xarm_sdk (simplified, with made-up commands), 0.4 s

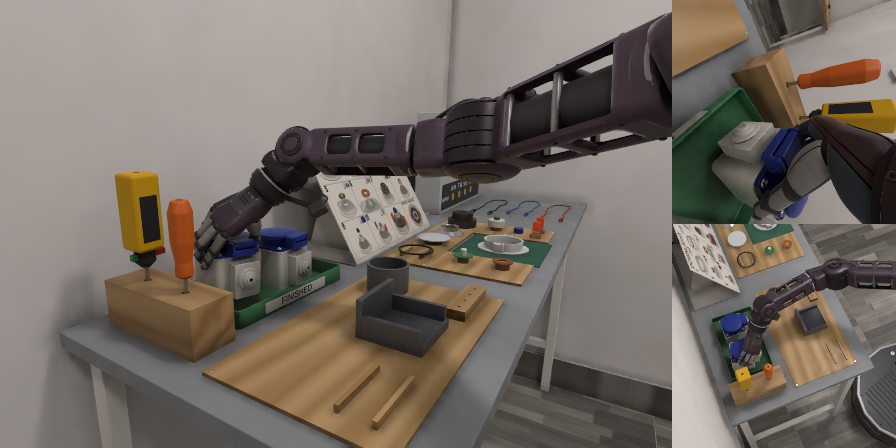R 620 -440 81, 45 -35 -82, 50 86 -10, 78, tips 13 -9 104, 17 83 106, 3 80 106, -10 80 103, -23 77 91. Base. Camera 268 138 283, 28 -93 -23, -96 -29 0
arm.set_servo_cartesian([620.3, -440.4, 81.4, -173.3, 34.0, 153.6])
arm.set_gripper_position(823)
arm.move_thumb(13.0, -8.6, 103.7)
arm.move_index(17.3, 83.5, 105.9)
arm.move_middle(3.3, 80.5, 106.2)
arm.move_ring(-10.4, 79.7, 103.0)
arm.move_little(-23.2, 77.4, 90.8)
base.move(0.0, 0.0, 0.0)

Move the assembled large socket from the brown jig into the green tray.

arm.set_servo_cartesian([620.0, -439.3, 66.7, -173.3, 34.0, 153.7])
arm.set_gripper_position(666)
arm.move_thumb(12.4, 35.8, 103.7)
arm.move_index(17.5, 68.2, 108.2)
arm.move_middle(3.2, 63.0, 104.4)
arm.move_ring(-9.6, 72.7, 102.8)
arm.move_little(-23.1, 76.5, 91.0)
base.move(0.0, -0.1, 0.0)
